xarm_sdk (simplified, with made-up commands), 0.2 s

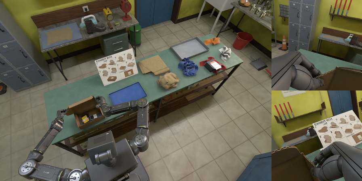R 620 -64 1019, 65 59 -48, 71 -69 11, 0, tips 13 37 103, 17 51 105, 2 47 105, -11 45 102, -23 46 92. L 644 196 1020, 40 -68 -62, -87 -48 -3, 0, tips 12 -33 104, 17 -43 106, 4 -44 104, -10 -44 102, -23 -44 92. Base. Camera -109 -87 2177, 47 -24 -85, -48 -88 -1
right.set_servo_cartesian([620.3, -63.7, 1018.7, 167.5, -60.4, 56.7])
right.set_gripper_position(0)
right.move_thumb(13.2, 36.7, 103.1)
right.move_index(17.3, 50.7, 105.0)
right.move_middle(2.5, 47.2, 104.9)
right.move_ring(-10.9, 44.9, 101.7)
right.move_little(-23.3, 46.2, 91.9)
left.set_servo_cartesian([643.9, 196.4, 1019.5, -176.8, -51.7, -63.5])
left.set_gripper_position(0)
left.move_thumb(12.5, -32.8, 104.2)
left.move_index(17.2, -42.6, 105.6)
left.move_middle(3.9, -43.7, 104.4)
left.move_ring(-10.1, -43.9, 102.2)
left.move_little(-22.9, -43.8, 91.5)
base.move(0.0, 0.0, 0.0)

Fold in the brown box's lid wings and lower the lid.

right.set_servo_cartesian([615.4, -60.6, 1015.7, 164.7, -63.5, 56.6])
right.move_thumb(14.0, 51.4, 96.6)
right.move_index(16.7, 39.9, 101.3)
right.move_middle(4.0, 39.8, 101.4)
right.move_little(-23.2, 45.7, 91.9)
left.set_servo_cartesian([628.7, 184.8, 1016.2, -172.6, -59.0, -54.9])
left.move_thumb(15.4, -53.7, 95.1)
left.move_index(16.5, -29.1, 99.4)
left.move_middle(4.0, -40.0, 102.8)
left.move_ring(-9.8, -41.4, 101.2)
left.move_little(-22.6, -42.7, 91.2)
